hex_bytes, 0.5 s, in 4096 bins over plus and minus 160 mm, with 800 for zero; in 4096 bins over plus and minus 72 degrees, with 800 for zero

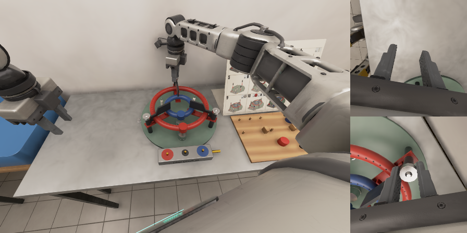R 1 373 535, 0 100 0, 32 0 95, 25. L -327 310 219, 0 100 0, 4 0 100, 38. Base. Head -22 52. Camera 1341, 0 78 62, 100 0 0

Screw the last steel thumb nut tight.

80080480280780AE35D06800800800800800800A7D800800800800800
